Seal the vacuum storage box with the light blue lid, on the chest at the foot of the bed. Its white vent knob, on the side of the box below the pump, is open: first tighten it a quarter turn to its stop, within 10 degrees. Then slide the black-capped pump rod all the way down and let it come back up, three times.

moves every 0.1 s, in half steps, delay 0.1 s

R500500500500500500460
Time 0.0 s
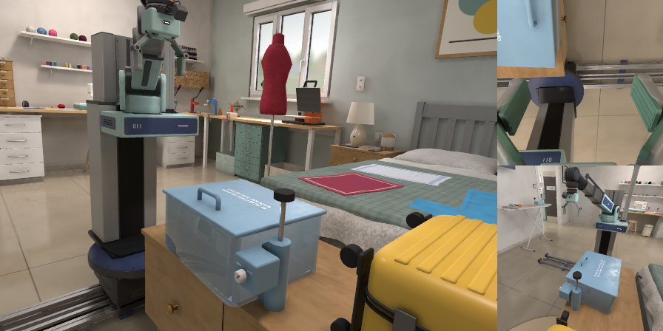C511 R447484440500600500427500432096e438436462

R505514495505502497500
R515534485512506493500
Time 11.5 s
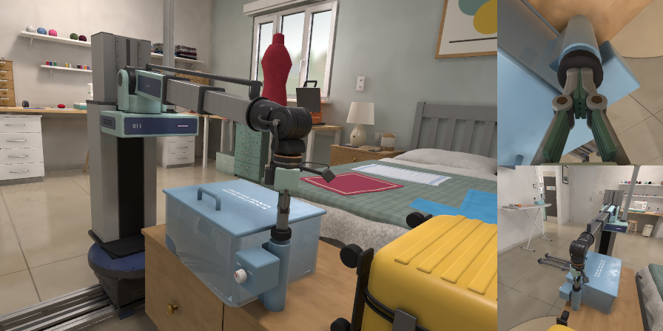C511 R524564417500600499496499400000e508505437

R500456500
R500416500
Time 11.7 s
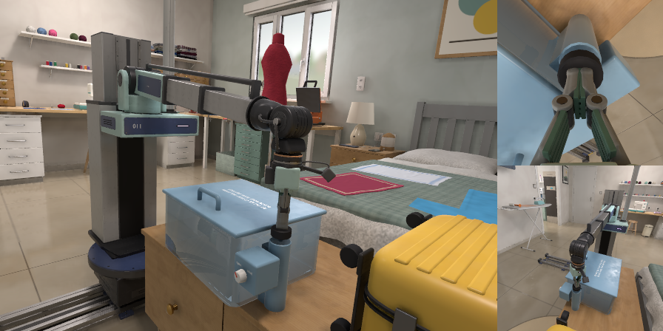C511 R524563417500600500496500400000e508504436

R499394502
R499392502
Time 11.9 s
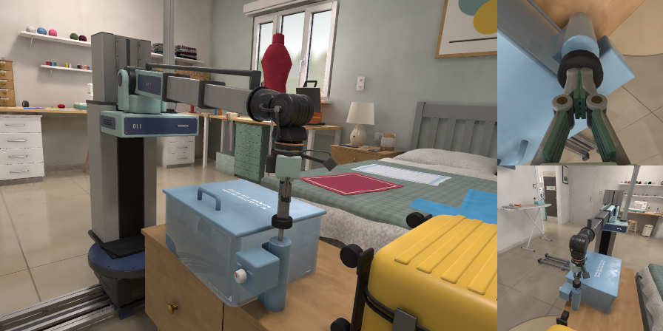C511 R524555417500600500496500400000e508499436

R499404502
R500436500
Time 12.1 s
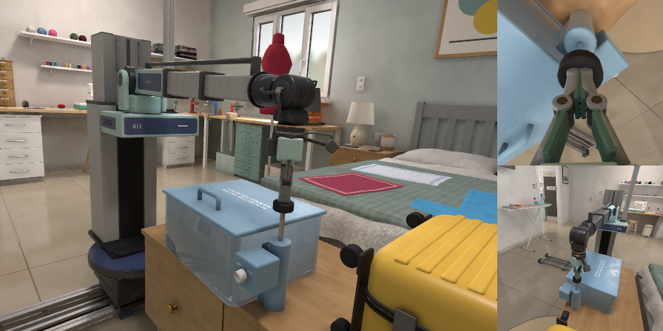C511 R524546417500600500496500400000e508490437

R500472500
R500530500
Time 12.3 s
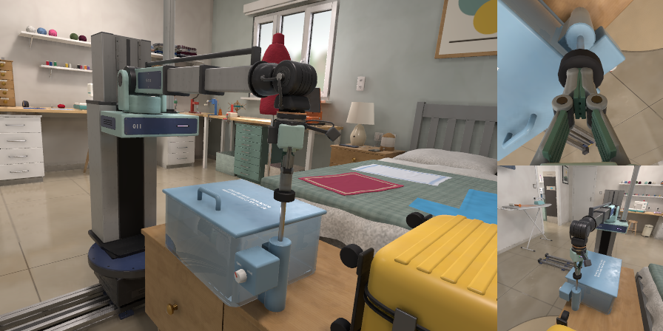C511 R524541417500600500496500400000e508484437

R500584500
R500620500
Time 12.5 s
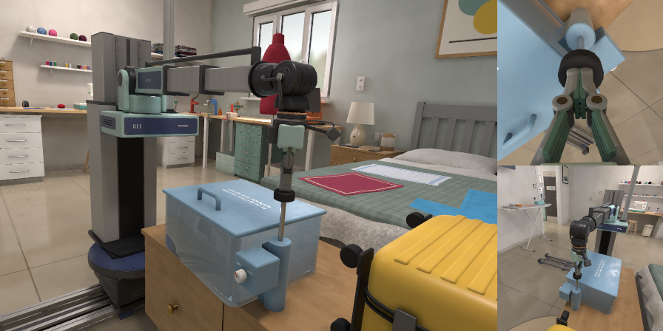C511 R524543417500600500496500400000e508484437

R500630500
R500608500
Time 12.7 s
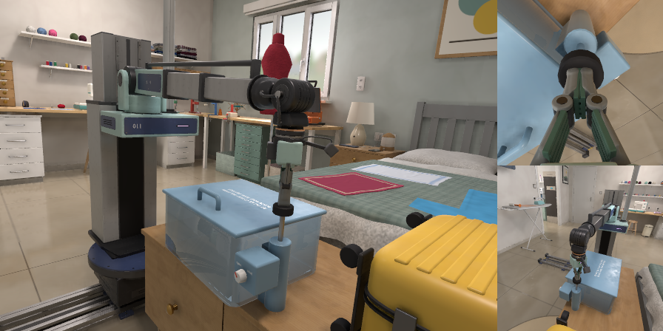C511 R524553417500600500496500400000e508492437

R500580500
R500550500
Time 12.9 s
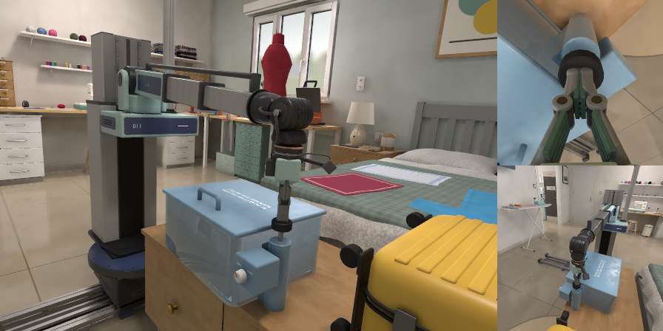C511 R524561417500600500496500400000e508500437

R500534500
R500524500
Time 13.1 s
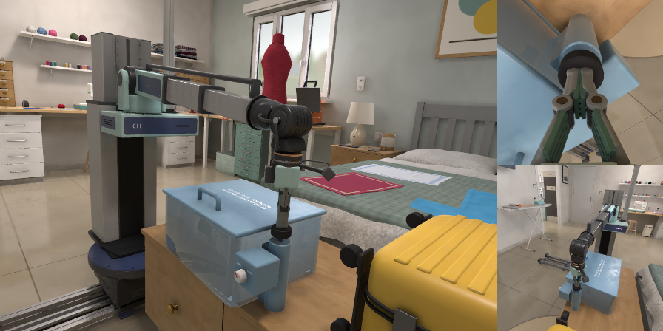C511 R524564417500600500496500400000e508504437

R500514500
R500488500
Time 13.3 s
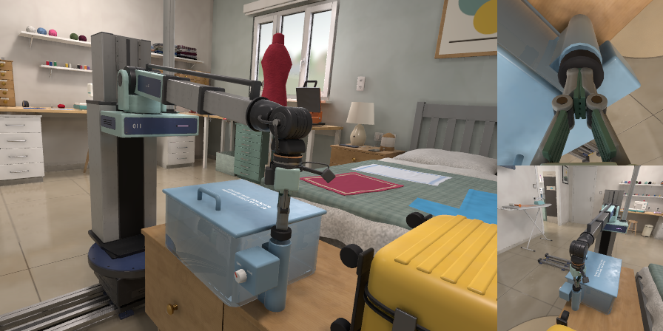C511 R524564417500600500496500400000e508505437

R500456500
R500416500
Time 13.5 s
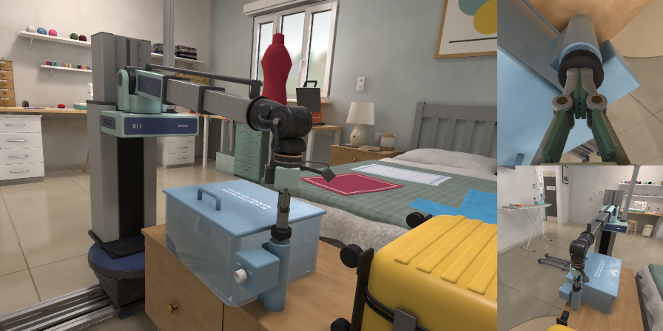C511 R524563417500600500496500400000e508504437

R500394500
R500392500
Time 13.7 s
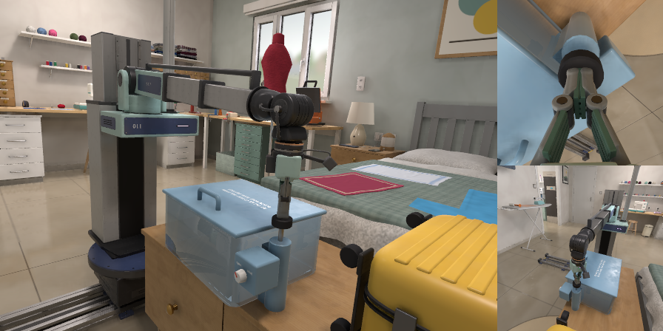C511 R524555417500600500496500400000e508499437

R500406500
R500436500
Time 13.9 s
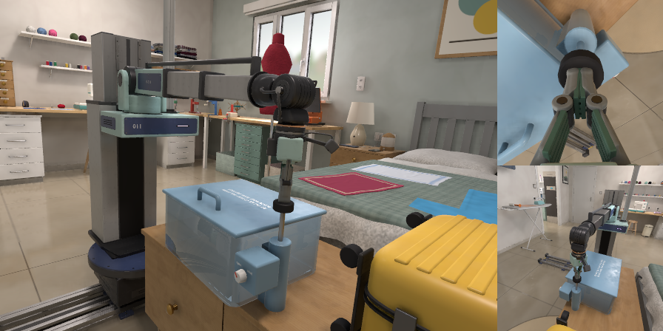C511 R524546417500600500496500400000e508490437

R500472500
R500530500
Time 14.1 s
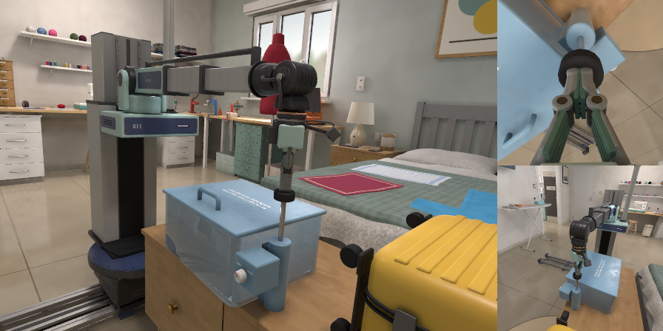C511 R524541417500600500496500400000e508484437

R500584500
R500620500
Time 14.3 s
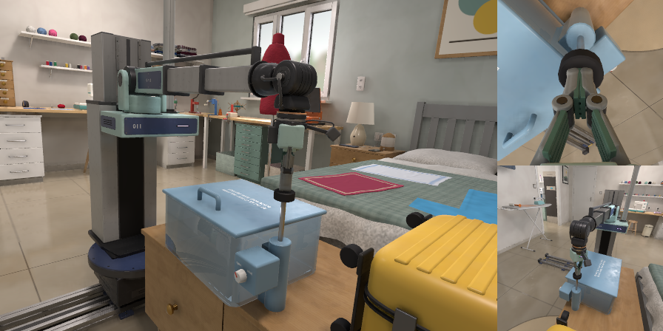C511 R524543417500600500496500400000e508484437

R500630500
R500608500
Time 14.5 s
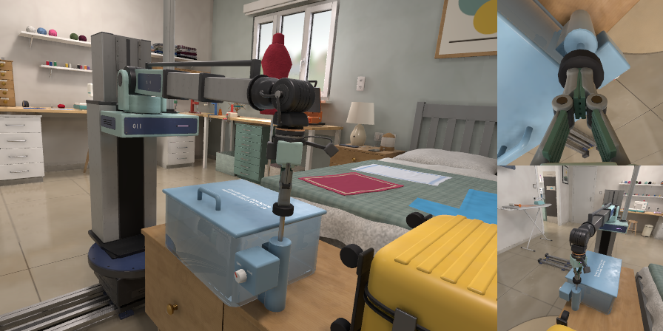C511 R524553417500600500496500400000e508492437

R500580500
R500550500
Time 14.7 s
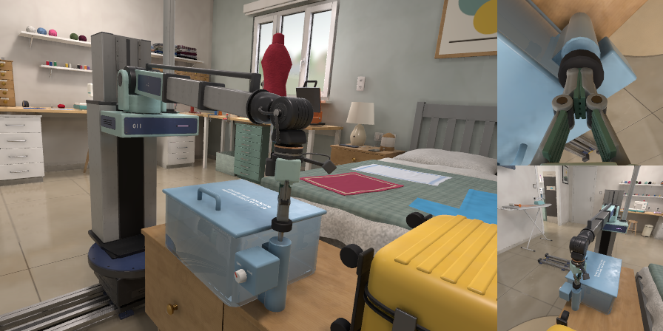C511 R524561417500600500496500400000e508500437

R500534500
R500524500
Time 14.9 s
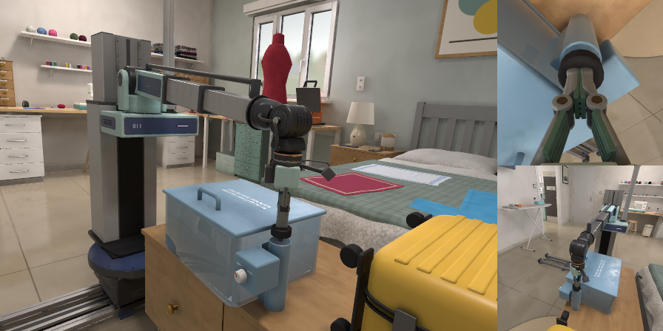C511 R524564417500600500496500400000e508504437

R500514500
R500488500
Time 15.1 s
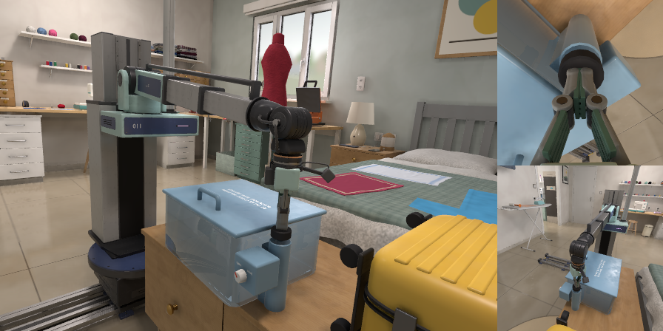C511 R524564417500600500496500400000e508505437

R500456500
R500418500
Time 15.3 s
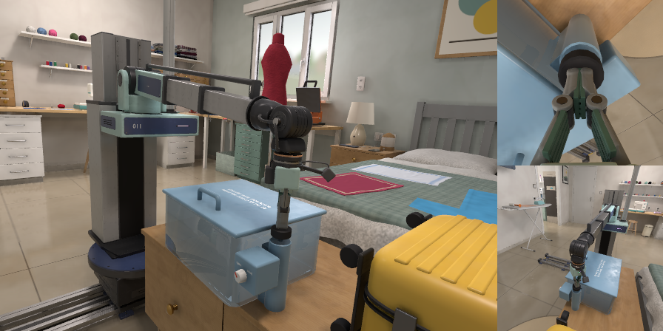C511 R524563417500600500496500400000e508504437

R500392500
R500380500
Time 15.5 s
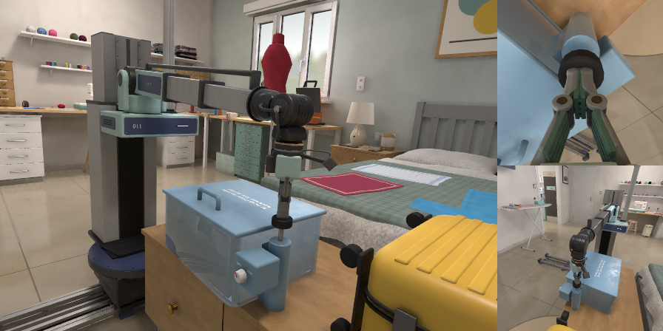C511 R524555417500600500496500400000e508499437

R500374500500500500540
R500372500500500500540
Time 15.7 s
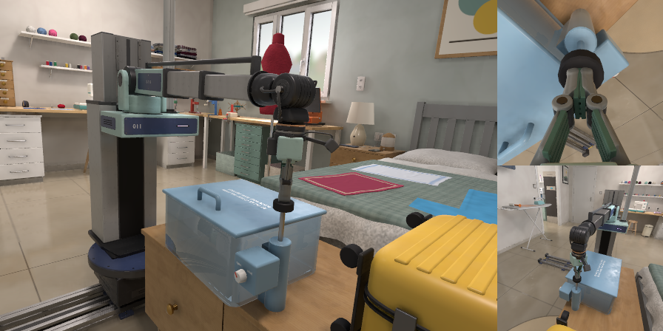C511 R524545417500600500496500400000e508490437

R500368500500500500540
R500366500500500500540
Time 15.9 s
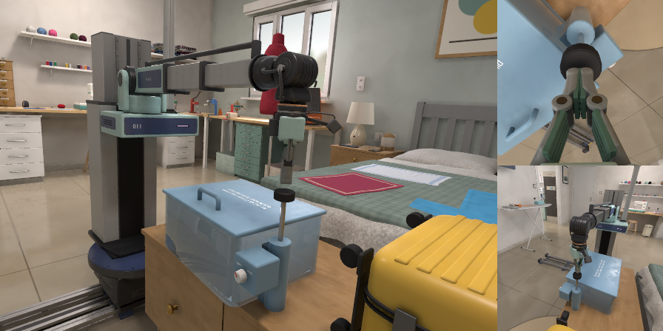C511 R524535417500600500496500400004e508481437

R500372500500500500540
R500390500500500500540
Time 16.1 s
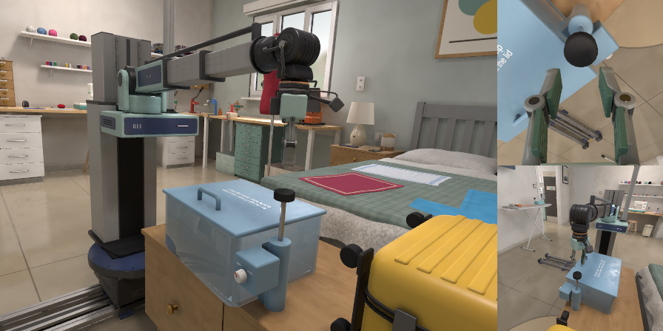C511 R524523417500600500496500400040e508471437

R500414500500500500540
R500448500500500500540
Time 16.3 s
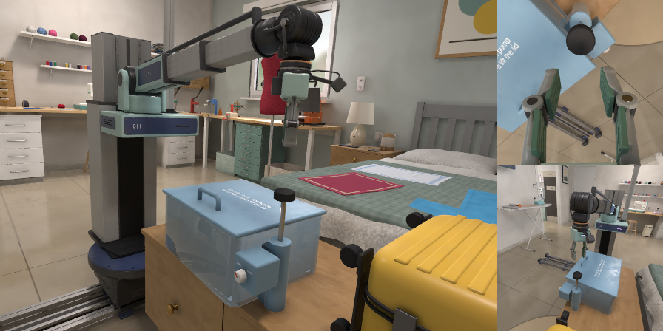C511 R524514417500600500496500400046e508462437

R500476500500500500540
R500494500500500500517
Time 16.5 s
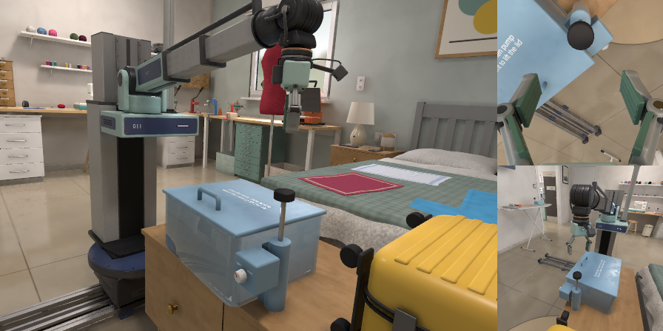C511 R524510418500600500496500400087e508457437

hold
hold
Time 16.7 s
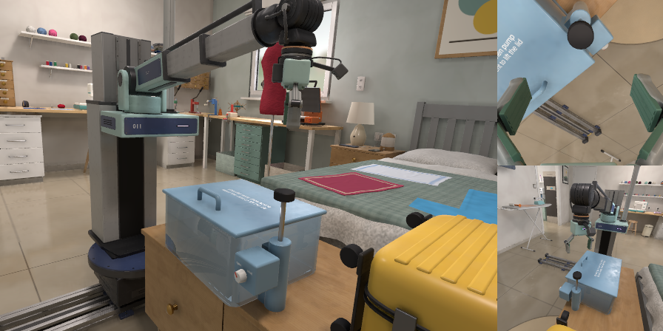C511 R524509417500600500496500400096e508456437

hold
hold
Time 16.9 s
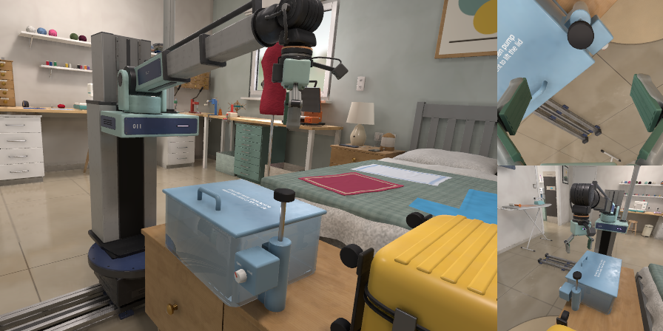C511 R524509417500600500496500400096e508456437

hold
hold
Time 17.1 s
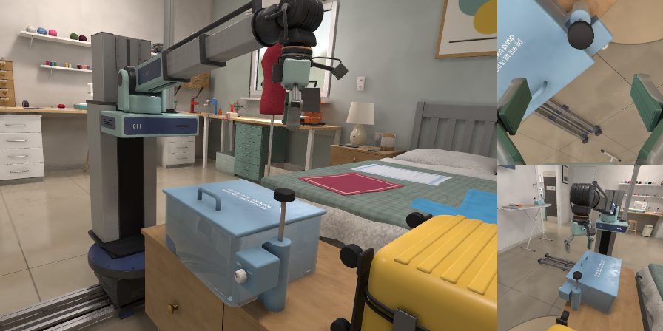C511 R524509417500600500496500400096e508456437

hold
hold
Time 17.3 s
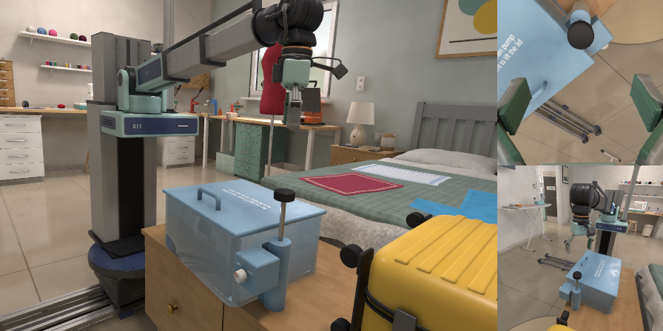C511 R524509417500600500496500400096e508456437

done
